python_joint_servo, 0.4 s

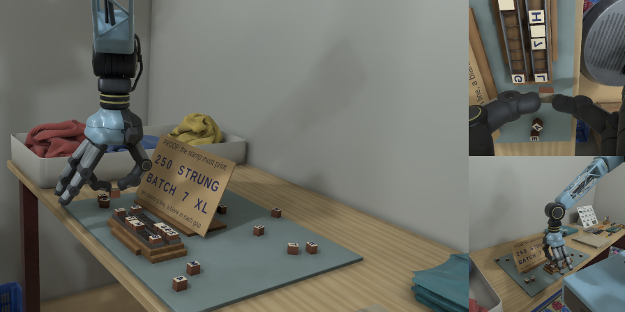R joints 49 53 68 139 -77 47 -110, 477 96 96, 1 0 -100, -99 -13 -1, 12, tips 0 -19 158, 30 109 170, 0 16 160, -30 105 171. Torso joints 514. Base. Camera 288 -922 443, 40 88 -25, 92 -39 8
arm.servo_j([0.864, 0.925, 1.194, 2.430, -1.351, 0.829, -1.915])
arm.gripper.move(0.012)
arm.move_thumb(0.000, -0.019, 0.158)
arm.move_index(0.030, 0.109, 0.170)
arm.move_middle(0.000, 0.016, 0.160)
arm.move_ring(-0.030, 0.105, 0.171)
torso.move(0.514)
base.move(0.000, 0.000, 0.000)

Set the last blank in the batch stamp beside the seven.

arm.servo_j([0.933, 0.965, 1.149, 2.397, -1.394, 0.826, -2.127])
arm.gripper.move(0.000)
arm.move_thumb(0.000, -0.017, 0.157)
arm.move_index(0.030, 0.114, 0.166)
arm.move_middle(0.000, 0.012, 0.159)
